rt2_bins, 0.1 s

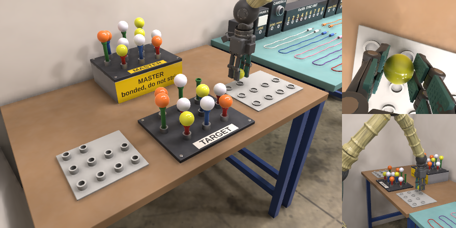R 659 -418 53, 0 0 -100, -29 -96 -1, 40. Camera 257 476 514, 54 -63 -56, -78 -63 -4

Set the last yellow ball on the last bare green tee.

0 131 145 137 128 128 128 185
